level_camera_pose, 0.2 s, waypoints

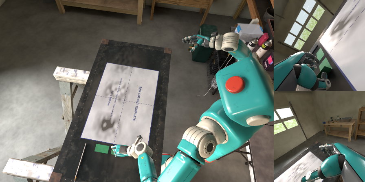R 241 553 577, -87 42 -26, -24 11 96, 63, tips 10 -8 81, 14 69 82, 3 70 83, -8 70 80, -19 69 68. L -55 886 209, -28 96 4, 95 28 -16, 15, tips 11 -14 71, 11 -48 72, 4 -29 49, -7 -27 43, -14 -26 40. Camera 2035, 3 85 52, 100 -4 0
R560638394413542474476511596063t500500500i500500500m500500500r500500500l500500500 L486722302472596504595528484015t500500500i500500500m500500500r500500500l500500500

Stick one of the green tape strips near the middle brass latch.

R560638394413542474476510596063 L487722302473596504595528484010t501496501i500503501m500500501l500500501
